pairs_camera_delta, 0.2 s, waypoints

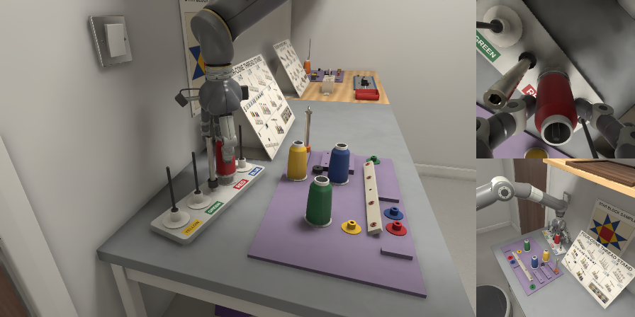R -35 -24 725, 4 88 47, -27 -44 85, 40, tips 0 -33 176, 30 98 175, 0 30 178, -30 94 176. Base. Camera 404, -4 -90 -44

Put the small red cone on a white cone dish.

position x=-1 y=+12 z=+5 rotation rx=+0.1 ry=-0.1 rz=+0.2 grip=-14 thumb thumb_x=+0 thumb_y=+14 thumb_z=-4 index index_x=+0 index_y=+0 index_z=+0 middle middle_x=+0 middle_y=-21 middle_z=-6 ring ring_x=+0 ring_y=+0 ring_z=+0
